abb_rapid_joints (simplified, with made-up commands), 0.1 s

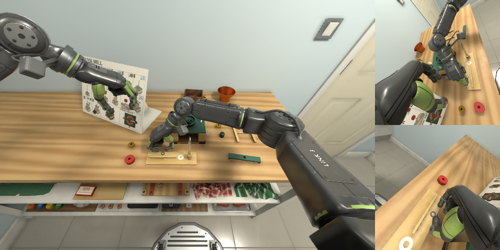R joints 79 10 -88 80 107 -60 -33, 412 109 23, -17 -2 -98, -13 99 1, 12, tips 17 28 106, 18 66 108, 7 43 75, -10 40 66, -22 39 60. L joints 102 63 -76 106 114 -76 -17, 430 211 243, 0 -1 -100, -43 90 0, 44, tips 15 -17 124, 24 -76 125, 7 -77 126, -10 -40 66, -21 -39 59. Torso joints 410. Base. Head 0 46. Camera 104 2 500, 70 0 -72, 0 -100 0
T_ROB_R: MoveAbsJ [78.7,10.5,-87.8,79.8,107.2,-60.4,-33.1], v10, fine, tool0;
T_ROB_R: g_MoveTo 12.0;
T_ROB_R: Set_thumb [17.1,27.8,106.4];
T_ROB_R: Set_index [17.7,66.3,107.7];
T_ROB_R: Set_middle [6.5,43.4,74.5];
T_ROB_R: Set_ring [-9.7,40.2,66.0];
T_ROB_R: Set_little [-21.7,39.1,59.7];
T_ROB_L: MoveAbsJ [102.3,63.1,-76.4,106.4,114.3,-76.2,-17.3], v10, fine, tool0;
T_ROB_L: g_MoveTo 44.4;
T_ROB_L: Set_thumb [15.1,-17.1,124.2];
T_ROB_L: Set_index [23.8,-76.2,125.3];
T_ROB_L: Set_middle [6.6,-76.7,125.5];
T_ROB_L: Set_ring [-9.7,-40.2,65.7];
T_ROB_L: Set_little [-21.5,-39.3,59.2];
Set_torso [409.6];
Set_base [0.0,0.0,0.0];
Set_head [0.1,45.7];

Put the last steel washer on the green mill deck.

T_ROB_R: MoveAbsJ [77.0,10.4,-88.8,79.5,106.3,-59.2,-34.3], v150, fine, tool0;
T_ROB_R: g_MoveTo 11.9;
T_ROB_R: Set_thumb [17.1,27.8,106.2];
T_ROB_R: Set_index [17.5,66.6,107.7];
T_ROB_R: Set_middle [6.5,43.5,74.9];
T_ROB_R: Set_ring [-10.4,40.2,65.6];
T_ROB_R: Set_little [-21.4,39.1,60.1];
T_ROB_L: g_MoveTo 44.3;
T_ROB_L: Set_thumb [15.2,-17.2,124.3];
T_ROB_L: Set_index [23.8,-76.7,125.3];
T_ROB_L: Set_middle [6.5,-77.3,125.5];
T_ROB_L: Set_ring [-9.7,-39.8,65.5];
T_ROB_L: Set_little [-21.3,-39.3,59.1];
Set_base [0.1,-0.1,0.0];
